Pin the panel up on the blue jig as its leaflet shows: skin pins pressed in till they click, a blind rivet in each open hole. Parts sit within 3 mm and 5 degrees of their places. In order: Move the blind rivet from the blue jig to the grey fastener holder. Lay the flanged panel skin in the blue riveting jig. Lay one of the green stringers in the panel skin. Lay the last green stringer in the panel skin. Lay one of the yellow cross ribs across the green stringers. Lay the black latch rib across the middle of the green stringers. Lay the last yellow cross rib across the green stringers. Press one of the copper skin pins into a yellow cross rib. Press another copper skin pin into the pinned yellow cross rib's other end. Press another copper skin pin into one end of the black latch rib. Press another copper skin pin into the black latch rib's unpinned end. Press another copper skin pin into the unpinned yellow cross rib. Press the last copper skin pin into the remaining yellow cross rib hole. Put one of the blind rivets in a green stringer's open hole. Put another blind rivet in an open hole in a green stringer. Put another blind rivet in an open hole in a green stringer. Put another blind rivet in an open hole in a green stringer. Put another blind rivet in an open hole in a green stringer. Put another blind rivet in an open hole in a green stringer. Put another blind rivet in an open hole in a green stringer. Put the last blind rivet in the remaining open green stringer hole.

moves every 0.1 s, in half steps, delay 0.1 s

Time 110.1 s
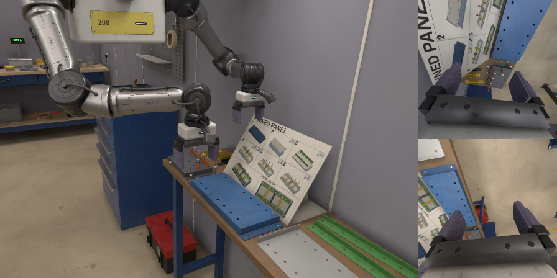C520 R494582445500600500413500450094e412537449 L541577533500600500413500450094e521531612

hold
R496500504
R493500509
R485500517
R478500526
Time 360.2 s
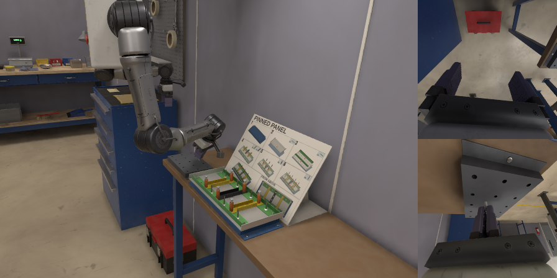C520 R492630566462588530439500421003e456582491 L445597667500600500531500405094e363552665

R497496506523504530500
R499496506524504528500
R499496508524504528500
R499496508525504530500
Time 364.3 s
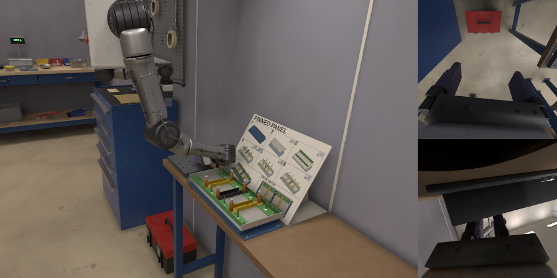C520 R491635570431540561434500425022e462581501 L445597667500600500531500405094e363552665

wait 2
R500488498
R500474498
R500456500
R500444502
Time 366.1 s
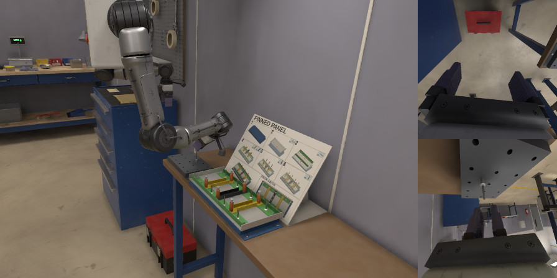C520 R491621569447577535445500417018e460582493 L445597667500600500531500405094e363552665

R498500502481490471500
R500502502483488469500
R500502502483488469500
R498502502483490469500
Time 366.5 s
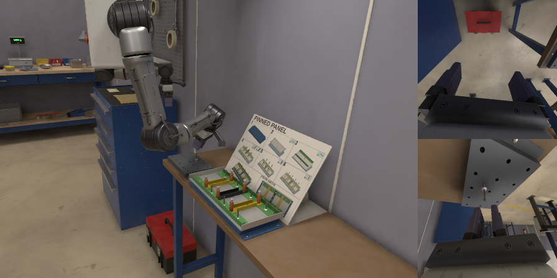C520 R491621570464591520452500412018e461581493 L445597667500600500531500405094e363552665

R496502502485490469500
R498502502485490471500
R498504504488490473500
R498504504490492475500
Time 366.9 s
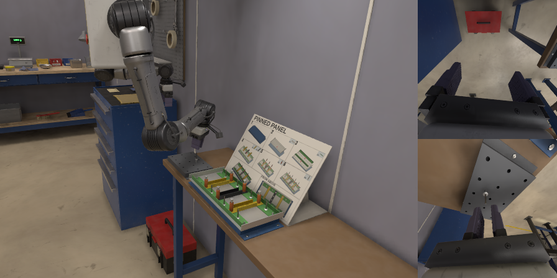C520 R490622570485599507459500409018e462581493 L445597667500600500531500405094e363552665

R496502502492494481500
R498502502495496488500
hold
hold
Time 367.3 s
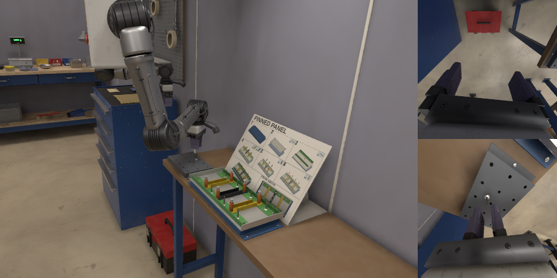C520 R490622571500600500463500407018e463581494 L445597667500600500531500405094e363552665

R500500500500500500500
hold
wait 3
R506508497
R511518493
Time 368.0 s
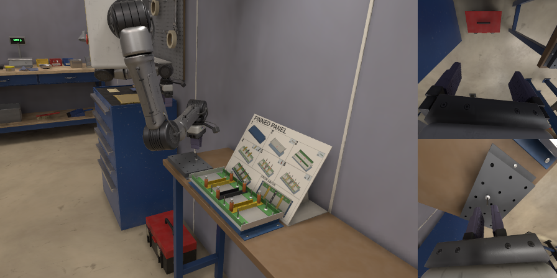C520 R490622571500600500463500407018e463581494 L445597667500600500531500405094e363552665

R513532493e509498493
R512540495
R508538497
R502526500
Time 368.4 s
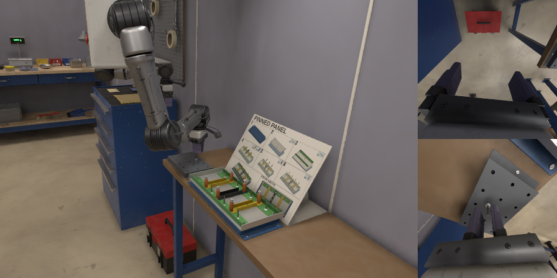C520 R492629570500600500463500407018e464581493 L445597667500600500531500405094e363552665

R500514500
hold
hold
R500500500500500500482
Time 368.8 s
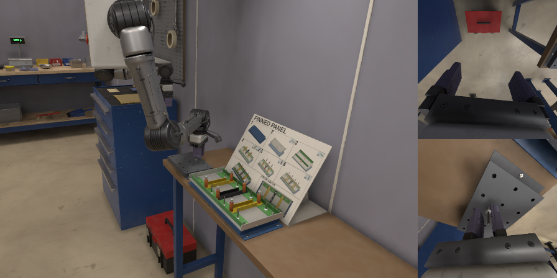C520 R493632570500600500463500407018e464581494 L445597667500600500531500405094e363552665

hold
hold
hold
hold
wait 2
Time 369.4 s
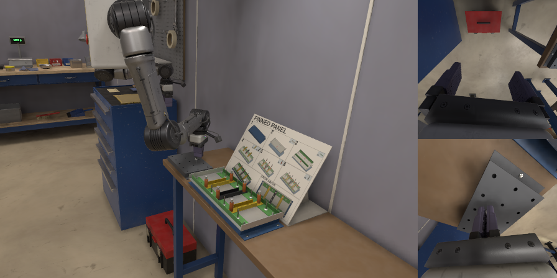C520 R493632570500600500463500407003e464581494 L445597667500600500531500405094e363552665

hold
R500488498
R501476494
R504464478500496500500
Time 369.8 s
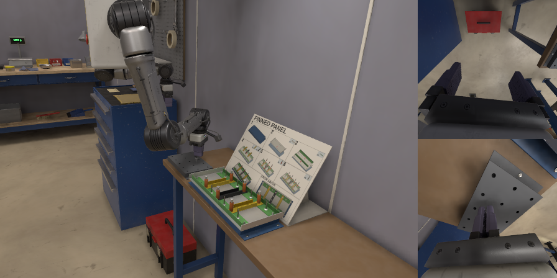C520 R493631569500600500463500407003e464581493 L445597667500600500531500405094e363552665

R504458457500490500500
R508464435500478500500
R511478421498470500500
R511488417498466500500e525476416
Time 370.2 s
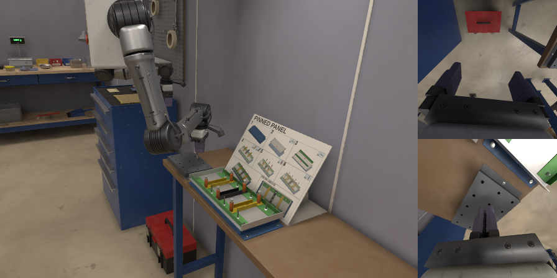C520 R494623559500600500475500403003e465579484 L445597667500600500531500405094e363552665

R509496423500466500500e523472418
R510500427500466502500e520470424
R508504427500466502500
R510506425500466500500
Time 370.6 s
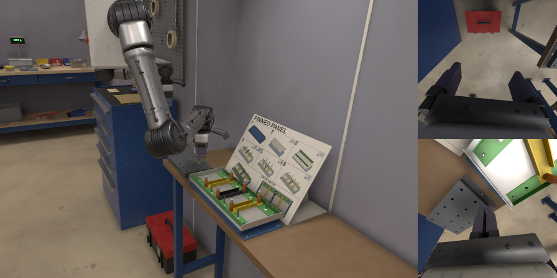C520 R496622542500600500501500400003e470574466 L445597667500600500531500405094e363552665

R510508425500466500500
R510514427500468500500
R508518433500474500500
R506516449500482500500
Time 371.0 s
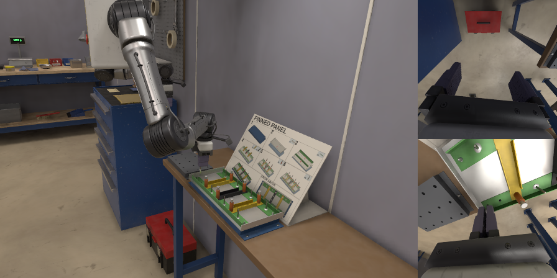C520 R499624525500600500525500403003e472566451 L445597667500600500531500405094e363552665

R504514472500490500500
R501508488
hold
hold
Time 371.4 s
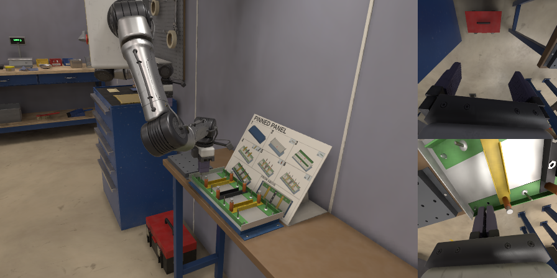C520 R499627520500600500532500405003e472562445 L445597667500600500531500405094e363552665

hold
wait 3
R502506502
R502510502
R500514500
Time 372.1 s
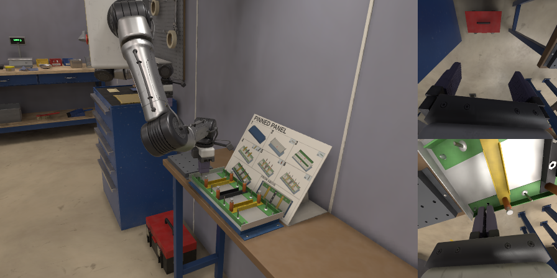C520 R499627520500600500531500405003e472562445 L445597667500600500531500405094e363552665

R498516500
R498516500
R500514500
R500512500
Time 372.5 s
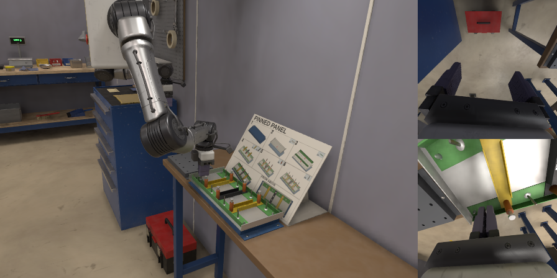C520 R499631520500600500531500405003e471563446 L445597667500600500531500405094e363552665

R500508500
R500504500
hold
hold
R500506500
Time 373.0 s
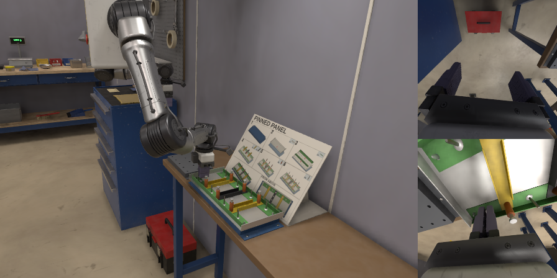C520 R499632520500600500531500405003e471563446 L445597667500600500531500405094e363552665

R500510500
R500512500
R500510500
hold
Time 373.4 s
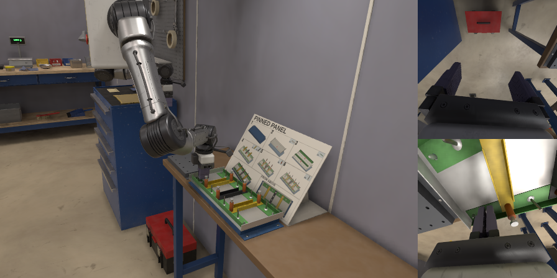C520 R499634520500600500531500405003e471564447 L445597667500600500531500405094e363552665

R500502500500500500511
hold
hold
hold
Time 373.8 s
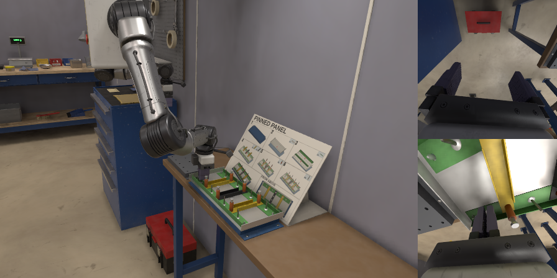C520 R499635520500600500531500405009e471564447 L445597667500600500531500405094e363552665

hold
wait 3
R500488500
R500474502
R495454510
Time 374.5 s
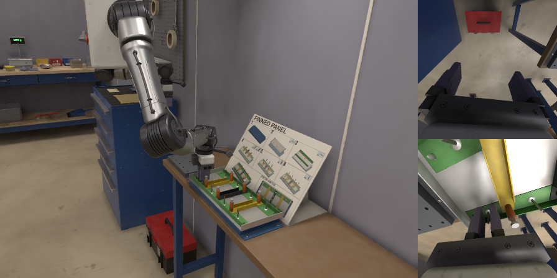C520 R499634520500600500531500405014e471564447 L445597667500600500531500405094e363552665

R488436523500500500540e514492499
R479426540500500500540
R472426551498500500540
R469436557500500500540
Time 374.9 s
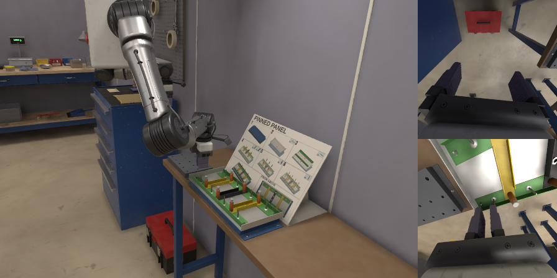C520 R497621525500600500531500405014e473563447 L445597667500600500531500405094e363552665

R471450555500500500540
R478472542500500502533
R484490527
R493500513
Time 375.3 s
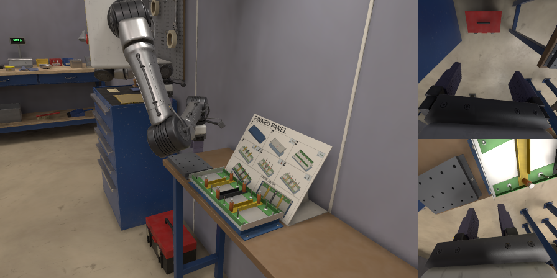C520 R491610536500600500531500405045e474567456 L445597667500600500531500405094e363552665

R498500504
hold
hold
hold
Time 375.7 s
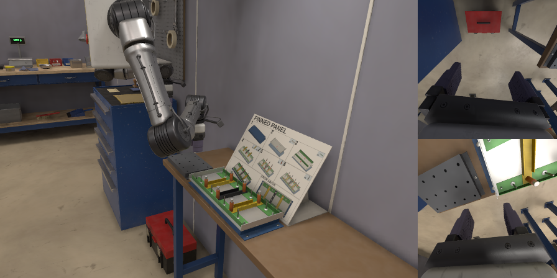C520 R490610537500600500531500405060e474568457 L445597667500600500531500405094e363552665

hold
hold
hold
hold
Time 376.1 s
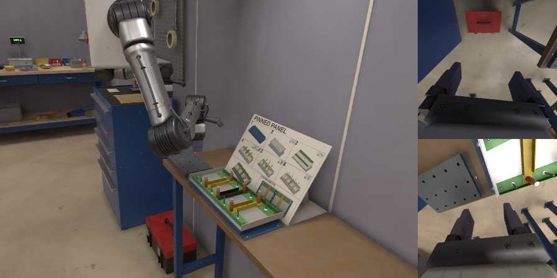C520 R490610538500600500531500405060e474568457 L445597667500600500531500405094e363552665

hold
hold
hold
hold
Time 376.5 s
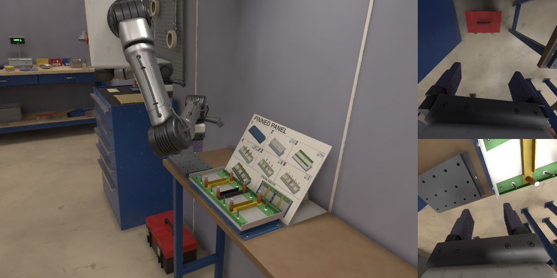C520 R490610538500600500531500405060e474568457 L445597667500600500531500405094e363552665

done
